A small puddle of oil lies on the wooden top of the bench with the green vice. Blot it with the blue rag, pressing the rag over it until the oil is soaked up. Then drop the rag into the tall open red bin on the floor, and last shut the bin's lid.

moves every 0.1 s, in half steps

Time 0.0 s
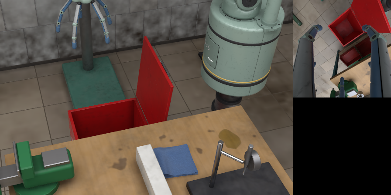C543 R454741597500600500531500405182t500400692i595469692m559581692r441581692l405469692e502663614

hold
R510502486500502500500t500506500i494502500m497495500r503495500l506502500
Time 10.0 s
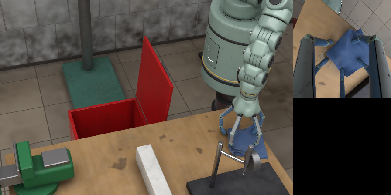C543 R595803532502600499501499400097t500447692i553483692m533545692r468544691l449483692e611683559

R481506538m500499500
R475506532i501500500
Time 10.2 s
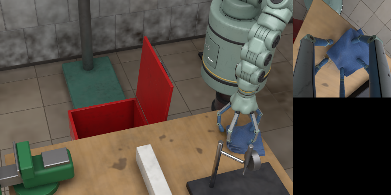C543 R593803535502600499501499400096t500447692i553483692m533545692r469543691l449483692e612683560

R467506525m499498500
R464506515i499500500
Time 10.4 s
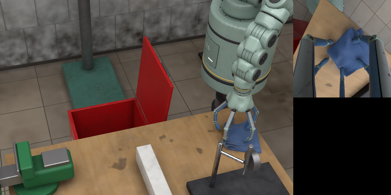C543 R590803537502600499501499400094t500447692i554482692m533545691r470541691l449483692e610682560

R462506505i498501500m498498500
R462506497i497501500
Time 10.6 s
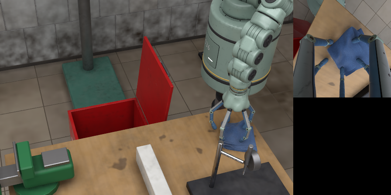C543 R586803537502600500501500400093t500447692i554482692m532544691r471540691l449483692e607682559

R464506491r498502501
R474506481i496501500m498498500
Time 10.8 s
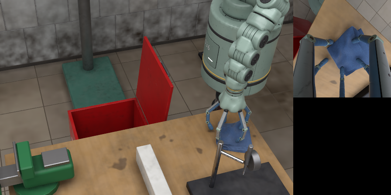C543 R583803536502600500501500400091t500447692i554483691m532544691r471539691l449483692e604682559

R488506476i496501500r497504502
R507506474i496501500r496505502
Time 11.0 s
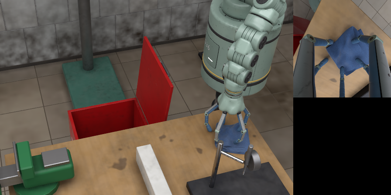C543 R582803533501600501501500400090t500447692i552483691m530541691r471540691l449483692e601682558

R523506474i496501500m500500501
R526506481r496506501
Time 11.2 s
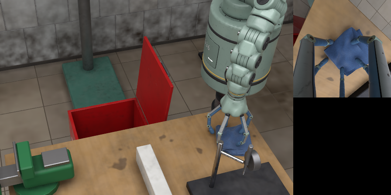C543 R585803531501600500501500400091t500447692i549484691m530541691r469542692l449483692e602683557

R522506488m501502501
R514506494m502503501r497504500
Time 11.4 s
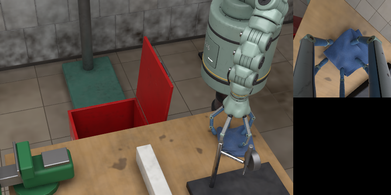C543 R586803530501600500501500400093t500447692i548484691m529541691r468544692l449483692e603683557

Ri501500500
Rm503503501
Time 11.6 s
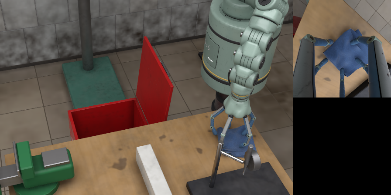C543 R587803530501600500501500400094t500447692i548484691m530541691r467545691l449483692e603683557

R504506500i502499501
Rt500502500i498501501m499498500r501498500
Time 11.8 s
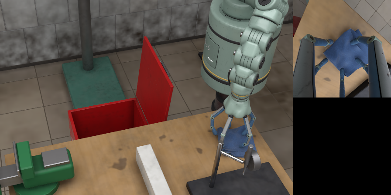C543 R587803530501600500501500400094t500447692i548484691m530541692r467545691l449483692e603683557

Rt500516501i489503502m493490502r508489501l513504501
Rt500517500i484505498m490486498r509487499l515505499
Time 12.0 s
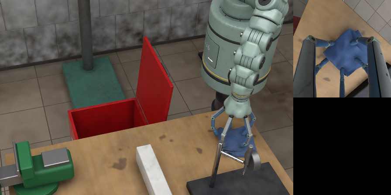C543 R587803529501600500501500400081t500456692i544486692m528538692r471540692l455485692e603683557

Rt500517500i483506498m490486498r510486499l518506498
Rt500517499i483505497m489485497r510486498l517506497
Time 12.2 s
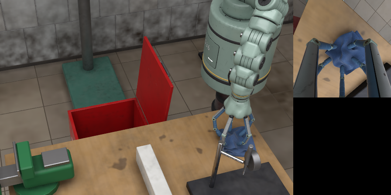C543 R587803529501600500501500400062t500466692i532490690m521529690r475534691l465488691e603683557

Rt500516499i487504499m492488499r509488499l515505498
Rt500516498i487504498m492489498r508488498l514504498
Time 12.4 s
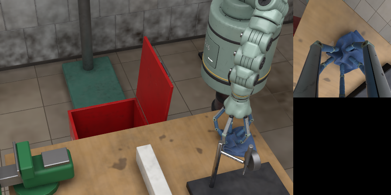C543 R587803530501600500501500400043t500476692i524492690m515521690r480527690l473491690e603683557

Rt500517497i487504498m492489498r508489498l513504498
Rt500517497i487504498m492489498r508489499l513504498
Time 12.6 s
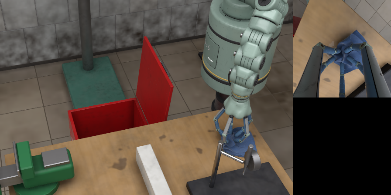C543 R587803530501600501501501400029t500484691i518494689m511515689r485521689l477492690e603683557

Rt500516496i488504497m492489497r507490498l513504497
Rt500517495i487504497m492489497r508489498l514504497
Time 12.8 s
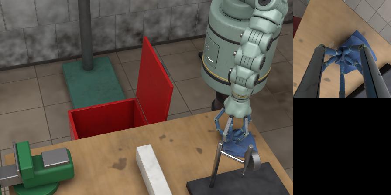C543 R587803530501600501501501400018t500488690i513496688m507510687r487517689l479493690e603683557

Rt500518494i487504496m492489496r508489497l514505496
Rt500518494i487504496m492489496r508489497
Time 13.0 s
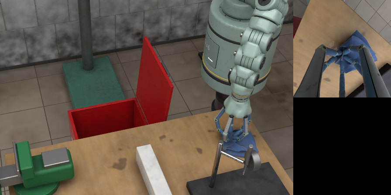C543 R587803530501600501501501400014t500490691i512496689m506508688r489515690l479493690e603683557

Rt500518494i486505495m492489496r509488496l515505496
Rm492488495r509488496
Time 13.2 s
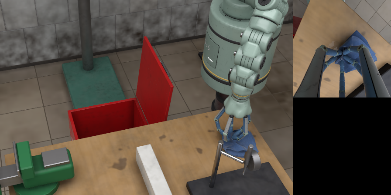C543 R587803530501600501501501400013t500490691i512496689m505507688r489515690l479493691e603683557

Ri485505494r509488495
Rm491487494r509487495l516505495e498496490
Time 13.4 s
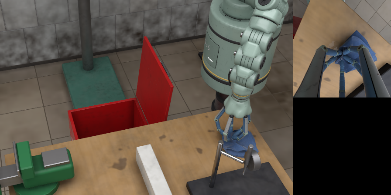C543 R587803530501600501501501400012t500490692i512496690m505507688r490514690l479493691e603683557

R502508498i484505494
R502508498t500511496i492503497m495493498r505493498l509503498e494496486
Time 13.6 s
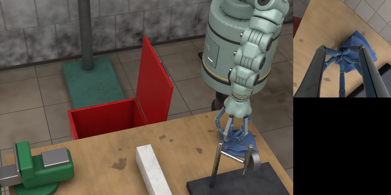C543 R587803530501600501501501400012t500490692i512496690m505507689r490514690l480493691e602682556

R498498500t500514494i485505494m492490495r510486494l518506493e496488490
R498484502t500527486i468510483m482475484r521471483l536512483e498476492
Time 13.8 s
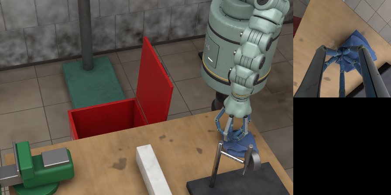C543 R587802530501600501501501400011t500490691i511496690m505507689r490513690l482494690e602681555

R496462504t500537479i456514473m475465474r528461473l547515473
R494440506i457514473l541513476
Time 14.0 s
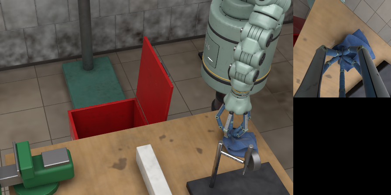C543 R586797530501600500501500400007t500491691i510497689m504506688r493510689l488496688e602677555

R488422506500500502500
R486408510
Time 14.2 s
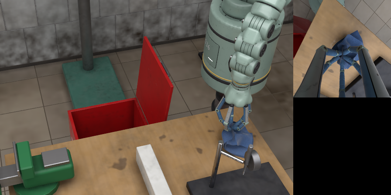C543 R585789530501600500501500400007t500491691i510497689m504506688r493510689l488496688e603671557

R480398512
R476398516
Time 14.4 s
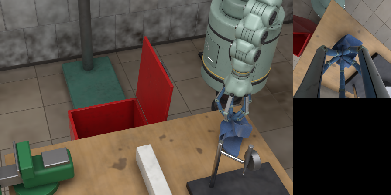C543 R583778532501600499501499400007t500491691i510497689m504506688r493510689l488496688e604663561

R462402517
R453408525e469430533
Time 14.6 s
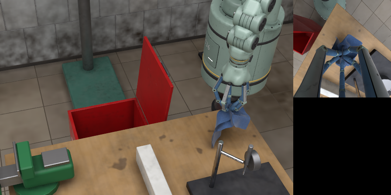C543 R579768534501600499501499400007t500491691i510497689m504506688r493510689l488496688e603656565

R439418531502502502500
R431428537
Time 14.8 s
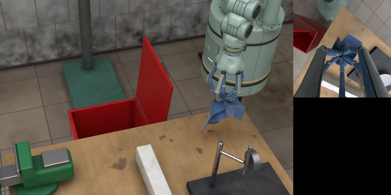C543 R573760537500600499500499400007t500491691i510497689m504506688r493510689l488496688e599649568

R421438540
R413452544
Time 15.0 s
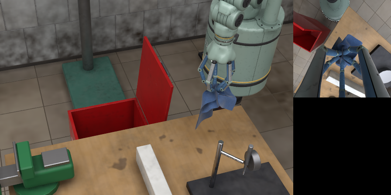C543 R565754541500600499500499400007t500491691i510497689m504506688r493510689l488496688e595644572

R415464542
R425470541
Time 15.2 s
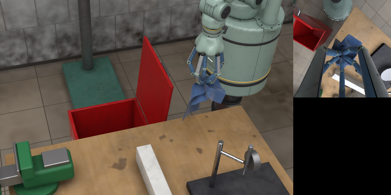C543 R556750546500600499500499400007t500491691i510497689m504506688r493510689l488496688e588641575

R439478533
R451484525
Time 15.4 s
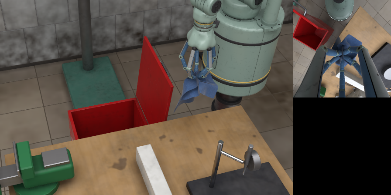C543 R550748549500600500500500400007t500491691i510497689m504506688r493510689l488496688e583639577

R470492515
hold
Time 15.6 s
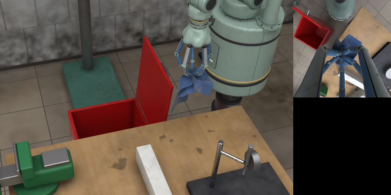C543 R547747550500600500500500400007t500491691i510497689m504506688r493510689l488496688e581639578

R498500502500500500500
hold
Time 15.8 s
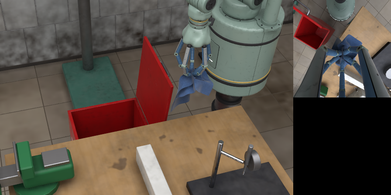C543 R547747550500600500500500400007t500491691i510497689m504506688r493510689l488496688e580638578

hold
hold
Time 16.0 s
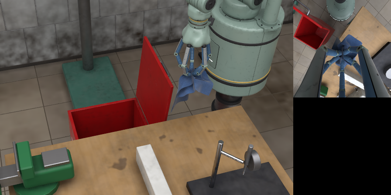C543 R547747551500600500500500400007t500491691i510497689m504506688r493510689l489496688e580638578

R476502506
R446504515
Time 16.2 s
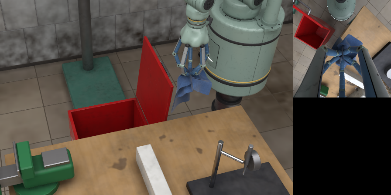C543 R544747551500600500500500400007t500491691i510497689m504506688r493510689l489496688e579639578

R418506522
R403506526
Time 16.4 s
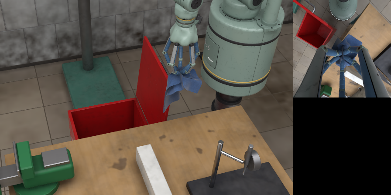C543 R535748554501600500500500400007t500491691i510497689m504506688r493510689l489496688e571639579

R395506528
R393508530
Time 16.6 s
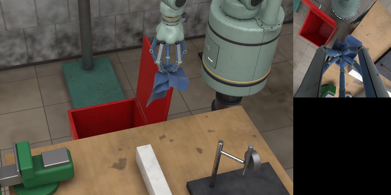C543 R524749557501600501500500400007t500491691i510497689m504506688r493510689l489496688e562640581

R393508532
R395508530
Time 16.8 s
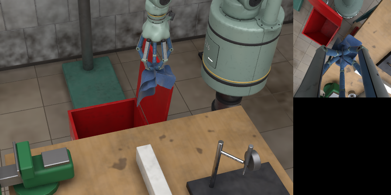C543 R513750560501600500500500400007t500491691i510497689m504506688r493510689l489496688e552642583

R395510532
R395510532498500504500
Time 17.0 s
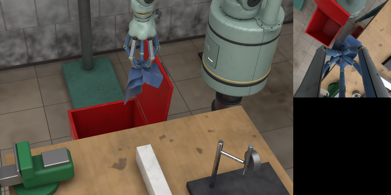C543 R502750563501600501500501400007t500491691i510497689m504506688r493510689l489496688e542645586

R397518536
R403526540
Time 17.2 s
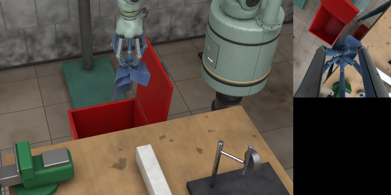C543 R492752567501600500500500400007t500491691i510497689m504506688r493510689l489496688e533648589

R411540544
R421552550
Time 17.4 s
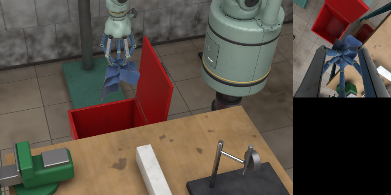C543 R482757572501600500500500400007t500491691i510497689m504506688r493510689l489496688e525653593

R435564555
R449576559
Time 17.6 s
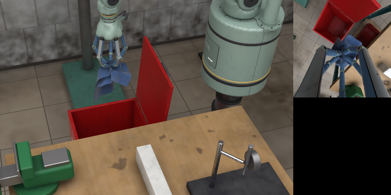C543 R476764578501600500500500400006t500491691i510497689m504506688r493510689l489496688e518658597

R465584559
R473588559
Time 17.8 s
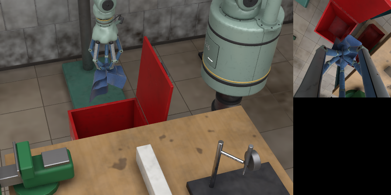C543 R472772584500600500500500400006t500491691i510497689m504506688r493510689l489496688e513664601

R483592560
R483592560
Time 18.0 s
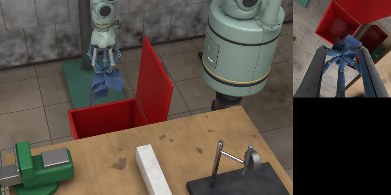C543 R470782591501600500500500400006t500491691i510497689m504506688r493510689l489496688e509670604

R483590558
R483590558
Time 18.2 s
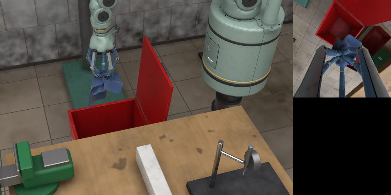C543 R468792597501600500500500400006t500491691i510497689m504506688r493510689l489496688e505676608

R483588558
R485582554
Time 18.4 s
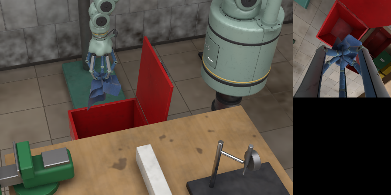C543 R466801603501600500500500400006t500491691i510497689m504506688r493510689l489496688e502683613

R487568544
R491548532
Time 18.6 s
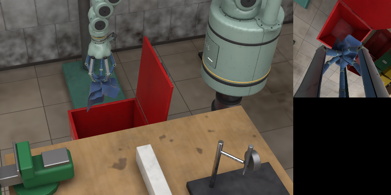C543 R464807607500600499500499400006t500491691i510497689m504506688r493510689l489496688e499689616

R498526516
R500510504
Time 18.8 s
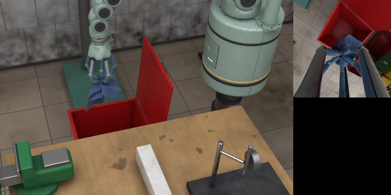C543 R464809609500600499500499400006t500491691i510497689m504506688r493510689l489496688e498692618

hold
hold
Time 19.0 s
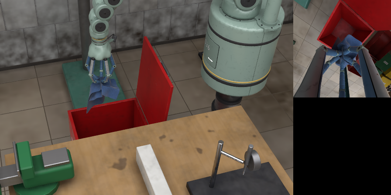C543 R464809609500600500500500400006t500491691i510497689m504506688r493510689l489496688e499692618

hold
hold
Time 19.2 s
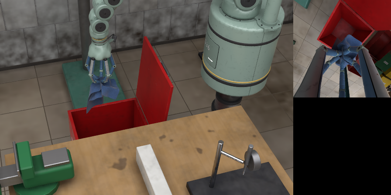C543 R464809609500600500500500400006t500491691i510497689m504506688r493510689l489496688e499692618

R500508500e500510502
R500522500e500524502
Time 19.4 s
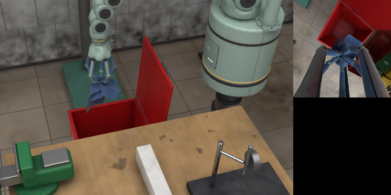C543 R464811608500600500500500400006t500491691i510497689m504505688r493510689l489496688e499692618

R500538500e502540502
R500550500e500550500
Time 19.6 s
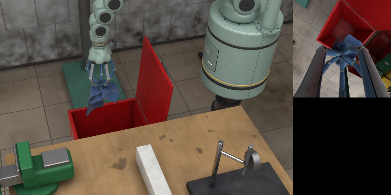C543 R464815608500600500500500400006t500491691i510497689m504505688r493510689l489496688e499696618

R500560500e498558500
R500558500e498556500
